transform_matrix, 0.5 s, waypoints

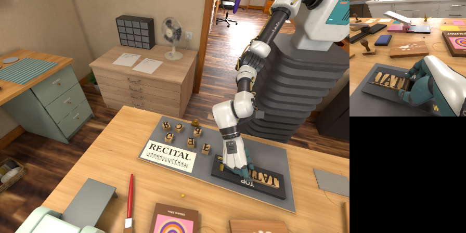R 612 -326 40, 14 62 -77, 98 -22 1, 19, tips 16 23 124, 15 69 125, 7 45 63, -10 43 56, -22 42 51. Base. Camera 908 -552 559, -70 -9 -70, -15 99 2
matrix: 0.162 0.976 0.143 0.612 0.754 -0.216 0.620 -0.326 0.636 0.007 -0.772 0.040; gripper: 0.019; thumb: 0.016 0.023 0.124; index: 0.015 0.069 0.125; middle: 0.007 0.045 0.063; ring: -0.010 0.043 0.056; little: -0.022 0.042 0.051
base: 0.000 0.000 0.000

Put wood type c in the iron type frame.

matrix: 0.163 0.977 0.140 0.609 0.766 -0.215 0.606 -0.330 0.622 0.008 -0.783 0.060; gripper: 0.033; thumb: 0.015 0.014 0.124; index: 0.015 0.079 0.125; middle: 0.007 0.044 0.070; ring: -0.010 0.041 0.060; little: -0.021 0.040 0.056
